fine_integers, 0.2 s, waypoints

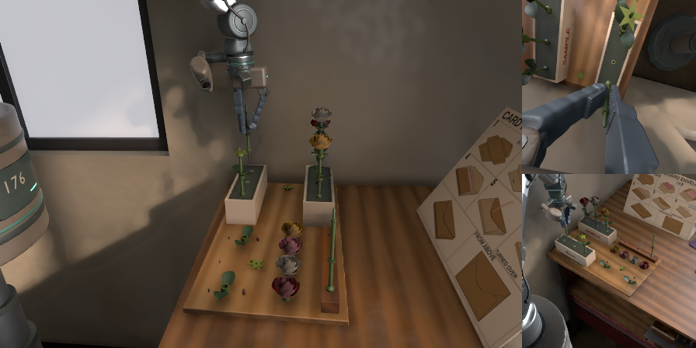R 614 222 1021, 3 -2 -100, -98 18 -3, 5. Base. Camera 630 -675 1302, 2 91 -41, 100 -3 -4
61437,22186,102124,-20050,24020,-516,460,0,0,0

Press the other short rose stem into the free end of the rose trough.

61976,24900,99678,-20021,23972,-414,0,5,2,2
